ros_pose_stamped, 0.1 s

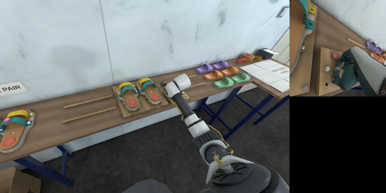R 514 -547 6, -9 -12 -99, 81 -59 0, 3, tips 17 32 106, 19 55 108, 7 44 66, -9 41 59, -21 40 53. Base. Head -30 40. Camera 112 -47 583, 60 -38 -71, -49 -87 5
pose: {position: {x: 0.5144, y: -0.5467, z: 0.0061}, orientation: {x: 0.890, y: 0.450, z: -0.065, w: 0.033}}
gripper: {position: 0.0026}
thumb: {thumb_x: 0.0174, thumb_y: 0.0317, thumb_z: 0.1064}
index: {index_x: 0.0191, index_y: 0.0549, index_z: 0.1078}
middle: {middle_x: 0.0066, middle_y: 0.0436, middle_z: 0.0663}
ring: {ring_x: -0.0094, ring_y: 0.0405, ring_z: 0.0586}
little: {little_x: -0.0212, little_y: 0.0398, little_z: 0.0530}
base: {forward: 0.0000, left: 0.0000, turn_left: 0.000}
head: {pan: -0.518, tilt: 0.698}

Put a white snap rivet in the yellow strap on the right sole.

pose: {position: {x: 0.5149, y: -0.5468, z: 0.0184}, orientation: {x: 0.890, y: 0.450, z: -0.065, w: 0.033}}
gripper: {position: 0.0000}
thumb: {thumb_x: 0.0173, thumb_y: 0.0327, thumb_z: 0.1053}
index: {index_x: 0.0195, index_y: 0.0511, index_z: 0.1058}
middle: {middle_x: 0.0066, middle_y: 0.0446, middle_z: 0.0645}
ring: {ring_x: -0.0104, ring_y: 0.0414, ring_z: 0.0578}
little: {little_x: -0.0210, little_y: 0.0399, little_z: 0.0529}
head: {pan: -0.515, tilt: 0.699}
